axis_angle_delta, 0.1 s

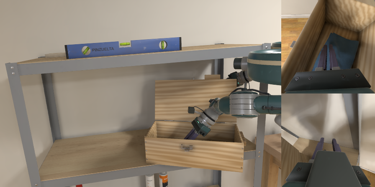R 505 -251 235, 91 -6 -40, -29 -79 -54, 29. L 511 156 57, 55 35 -76, 66 -73 14, 6. Camera 121 933 510, 59 -77 -23, -80 -60 -7

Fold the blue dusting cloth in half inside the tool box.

right position: 0.0 0.0 0.0
left position: -4.1 -2.2 0.9; rotation: -0.70 0.56 0.44 11.8; gripper: 1.7
